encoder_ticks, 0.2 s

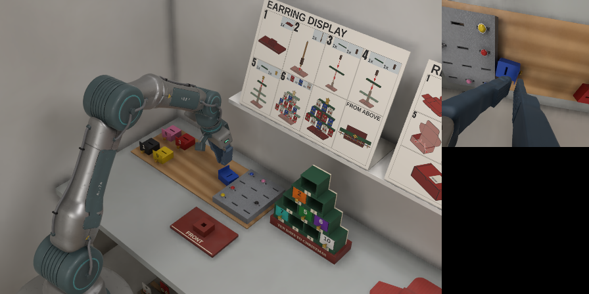R joints -8 25 99 -7 41 19, 635 61 83, 27 -4 -96, 13 99 -1, 9. Torso joints 26. Base. Camera -416 -935 1277, 57 54 -62, 69 -72 0
1963,2335,3174,1974,2511,2266,9,26,0,0,2048

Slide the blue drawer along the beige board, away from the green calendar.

1960,2355,3156,1984,2510,2264,10,26,0,0,2048
